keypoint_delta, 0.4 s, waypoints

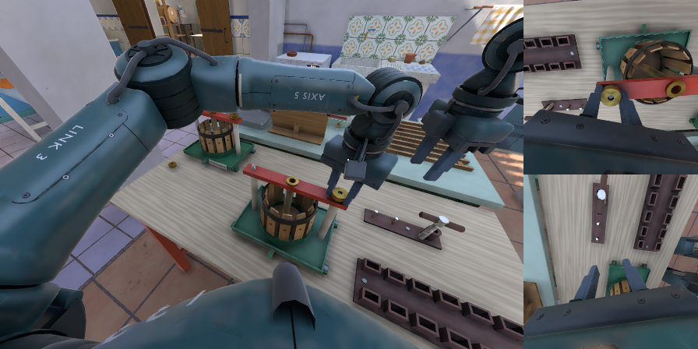R 344 238 281, 1 100 0, -12 0 -99, 44. L 171 294 252, 0 100 0, -71 0 70, 30. Base. Head 7 43. Camera 508, 0 68 73, 100 0 0

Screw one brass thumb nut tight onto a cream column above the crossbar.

R500500500 L500500500523500480478500520 B500500500
